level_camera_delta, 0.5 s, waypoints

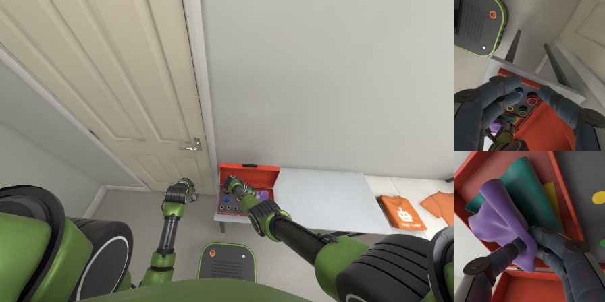R 182 978 339, 45 89 5, -81 39 45, 0, tips 0 -9 146, 12 6 147, -12 6 147. L -179 814 303, 19 98 9, -30 -3 95, 20, tips 0 19 146, 12 -18 147, -12 -18 147. Base. Camera 1036, 0 81 59, 100 0 0

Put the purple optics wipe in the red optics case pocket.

R499507499498497500500t500521490i500485493m500485493 Lt500500500i500500500m500500501 B500500500
